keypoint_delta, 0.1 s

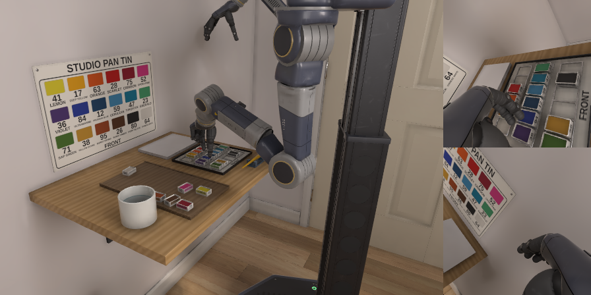R -1 86 1371, 0 100 0, -98 0 18, 96, tips 15 -12 123, 21 106 124, 4 106 125, -13 107 122, -28 104 102. L -46 427 1039, 0 100 2, 23 2 -97, 44, tips 15 -17 124, 24 -76 126, 6 -77 125, -10 -40 66, -21 -39 60. Base. Camera 495, 0 37 93, 100 0 0

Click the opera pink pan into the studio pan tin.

R500500500500500500500500500 L488500470491501494512501506t500500500i500500500m500501500r500500499l500500500 B500500500
